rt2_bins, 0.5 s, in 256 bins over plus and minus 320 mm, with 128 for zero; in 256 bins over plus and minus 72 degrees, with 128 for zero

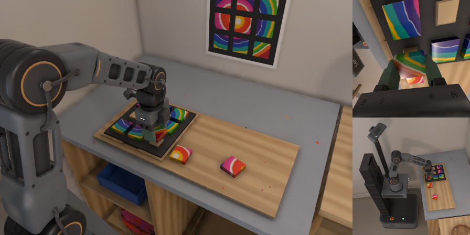R 436 59 72, 0 0 -100, 99 15 0, 49. Base. Camera 23 -393 636, 57 51 -65, 63 -77 -5

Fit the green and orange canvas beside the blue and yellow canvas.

0 128 128 122 128 128 128 142 128 128 128
